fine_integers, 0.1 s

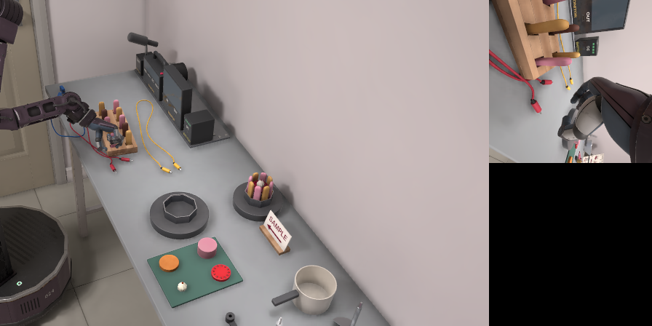R 170 -477 77, -31 -60 -74, 89 -46 0, 16, tips 14 19 90, 14 58 91, 5 37 62, -8 34 55, -18 33 50. Base. Camera -884 -1508 1295, 68 35 -64, 54 -84 11
17017,-47658,7718,22397,13673,-8650,1598,1357,1853,9023,1422,5753,9116,527,3669,6224,-849,3403,5525,-1811,3306,4979,0,0,0

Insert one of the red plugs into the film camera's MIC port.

16993,-47671,7085,22330,13764,-8604,1434,1389,1934,9031,1422,5653,9116,526,3569,6242,-849,3303,5541,-1807,3306,4978,-6,2,0
